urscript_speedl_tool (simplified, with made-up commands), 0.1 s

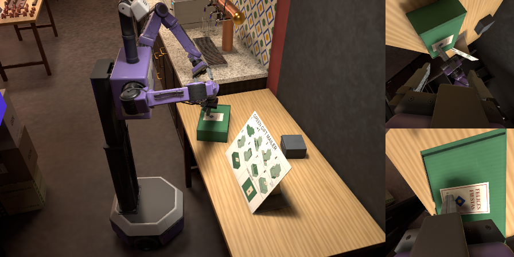R 60 1180 1621, -6 97 25, 98 10 -15, 0. L 45 1061 1775, 28 45 -85, 74 -67 -11, 94. Base. Camera 1279, -2 62 78, 100 3 0

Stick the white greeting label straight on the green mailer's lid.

right: speedl(in_tool([-0.005, 0.001, 0.019, 0.00, 0.00, 0.00]), a=5)
right: rq_move(255)
left: speedl(in_tool([0.001, 0.005, -0.001, 0.00, 0.00, 0.00]), a=5)
left: rq_move(0)
set_base([0.000, 0.000, 0.00])
